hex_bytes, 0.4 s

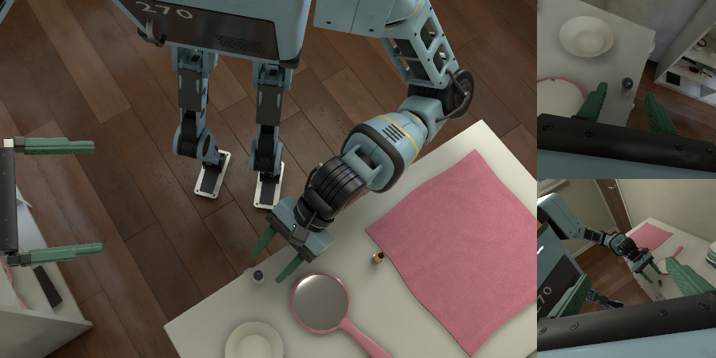R -208 550 172, 90 40 19, 15 13 -98, 110. L 8 911 159, -54 67 -51, -69 1 73, 56. Camera 976, 1 94 33, 100 -1 0

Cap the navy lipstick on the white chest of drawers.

8008008008008008000007F47FCA068008008007E4
